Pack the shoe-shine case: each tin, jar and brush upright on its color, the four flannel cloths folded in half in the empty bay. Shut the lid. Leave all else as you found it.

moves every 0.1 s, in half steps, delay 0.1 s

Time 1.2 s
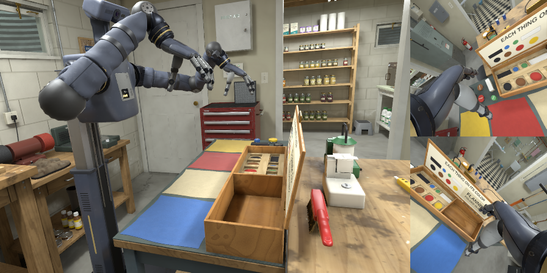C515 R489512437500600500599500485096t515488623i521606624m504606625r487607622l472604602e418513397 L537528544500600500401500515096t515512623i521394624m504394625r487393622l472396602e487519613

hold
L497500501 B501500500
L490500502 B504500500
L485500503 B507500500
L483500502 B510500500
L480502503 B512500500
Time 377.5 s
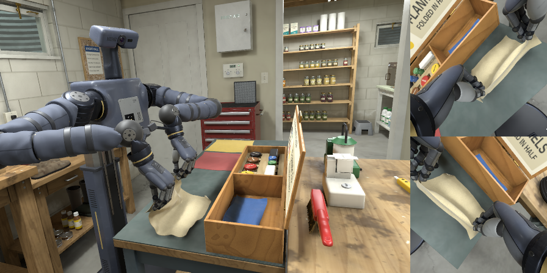C515 R458593420469595510595531494000t515544625i521554627m502549626r487547621l473549609e373539393 L469593465469595510420469552000t516460626i522449626m508449627r487453622l472451609e505546543

R476518507505500512500 L469526511505500512500
R474520511504500514500 L468524513504500514500
R469520511505500516500 L469524511504500514500
R469520511505500516500 L469524511506500514500
R469518511505500516500 L468522510506500514500
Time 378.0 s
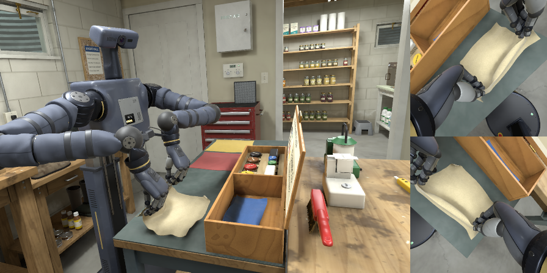C515 R451597422459590514591542496000t515544625i521554627m502549626r487547621l473549609e372539393 L461599468459590513425458551000t516460626i522449626m508449627r487453622l472451609e504551544

R470514509504500514500 L470518509504500514500
R477510508503500511500 L476514510503500511500
R484506505502500508500 L483510507502500508500
R491504504502500505500 L488508505502500505500
hold
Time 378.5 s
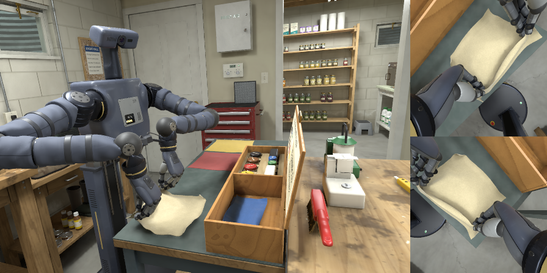C515 R444601424449584517585552497000t515544625i521555627m502549626r487547621l473549609e371539393 L454603470449584517430448549000t516460626i522449626m508449627r487453622l472451609e502556544

L499500502501500503500
R500500500 L500500500
L500500500500500500500
hold
hold
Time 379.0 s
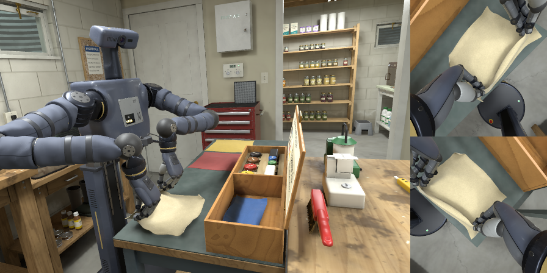C515 R443601424448584517585553497000t515544625i521555627m502549626r487547621l473549609e371540393 L453604471448583517431447549000t516460626i522449626m508449627r487453622l472451609e502557544

R497500501499500497500 L500500500499500497500
R497502501498500495500 L499500502498500495500
R495504502498500492500 L496502503498500492500
R495506502496500486500 L496504503496500491500
R492508502495500484500 L496504503496500486500
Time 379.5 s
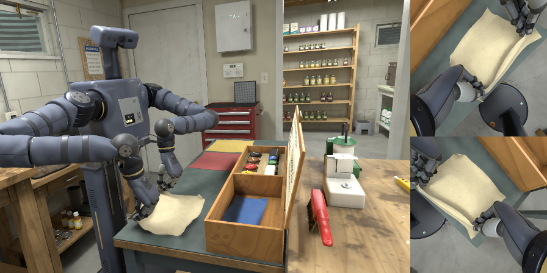C515 R443602425452586516587549497000t515544625i521555627m502549626r487547621l473549609e369538394 L453604471452586516428451549000t516460626i522449626m508449627r487453622l472451609e502557544

R492508502494500481500 L495504502497500485500
R492510502494500481500 L495506502495500484500
R492510502494500481500 L494506503495500484500
R492508502493500483500 L494506503493500483500
R495508502494500486500 L494506503494500481500
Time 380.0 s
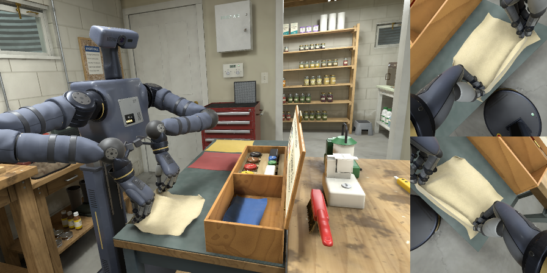C515 R441605425468594511594533494000t515544625i521554627m502549626r487547621l473549609e360533395 L452606471465593512422464551000t516460626i522449626m508449627r487453622l472451609e501556541

R495508502494500486500 L494506503494500481500
R495508502495500484500 L495506502493500480500e490504485
R494508503496500482500 L496508503493500480500e483522489
R494510503494500481500 L494508503494500481500e480532491
R492510502493500483500 L494508503494500481500e477534492
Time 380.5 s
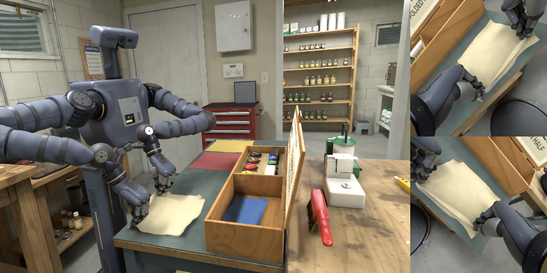C515 R440608425485599505599515493000t515544625i521554627m502549626r487547621l473549609e354526398 L451608471485599505417484553000t516460626i522449626m508449627r487453622l472451609e497559537

R495510502494500481500 L495506502493500480500e477532492
R496510500493500483500 L495506502494500481500e480528494
R495510502494500486500 L496506503497500485500
R495510502497500489500 L497506501497500489500e489518499
R497510501498500495500 L500506500498500492500
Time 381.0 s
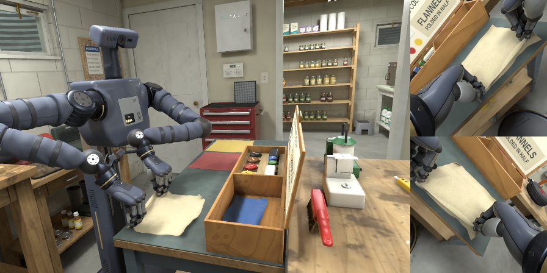C515 R440609426499600500600501493000t515544625i522554627m502549626r487547621l473549609e351523399 L450609472499600500415499553000t516460626i522449626m508449627r487453622l472451609e493564536

hold
hold
L502504501
hold
R502502496
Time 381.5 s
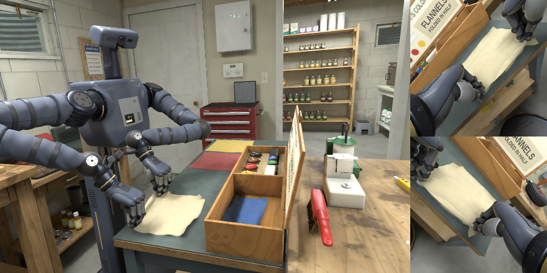C515 R439610426500600500600500493000t515544625i522554627m502549626r487547621l473549609e350522399 L450610471502600499416502553000t516460626i522449626m508449627r487453622l472451609e492566535

hold
hold
hold
Le496514507
R503500499 L503502499502500501500e493520510
R504498500499502497500 L505500498e494518511
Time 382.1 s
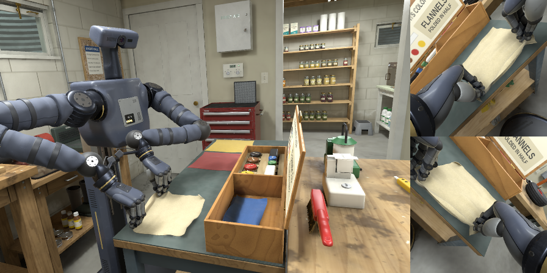C515 R439610426500600500600500493000t515544625i522554627m502549626r487547621l473549609e351523399 L450609471501600499416502553000t516460626i522449626m508449627r487453622l472451609e491568536

R506498501 L507502499e497514510
R507500499 L510502498e497514510
R509500496 L511502497502500501500e496514512
R510500494 L511504497e496514512
R512502495 L513504498e498512512
